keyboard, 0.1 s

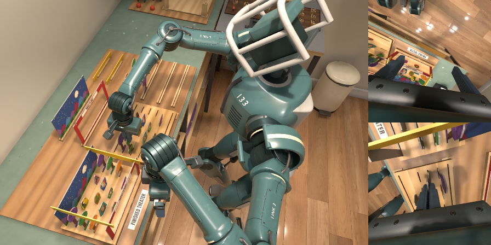R -179 916 578, 0 100 0, -96 0 26, 2. L -33 718 290, 0 100 0, -1 0 -100, 110. Base. Camera 1046, 3 81 58, 100 -4 0

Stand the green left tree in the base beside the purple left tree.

R> d1 f1 x2
